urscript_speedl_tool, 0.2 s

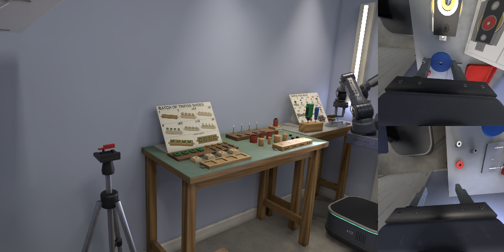R 1528 436 2462, 0 100 0, -55 0 83, 72. L 1354 462 2490, 0 100 0, -55 0 83, 52. Base. Camera 548, 0 23 97, 100 -2 0

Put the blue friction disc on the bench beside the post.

speedl(in_tool([0.000, 0.000, 0.000, 0.00, 0.00, 0.00]), a=5) # right
rq_move(88) # right
speedl(in_tool([0.004, 0.000, 0.185, 0.00, 0.00, 0.00]), a=5) # left
rq_move(153) # left
set_base([0.000, 0.000, 0.00])
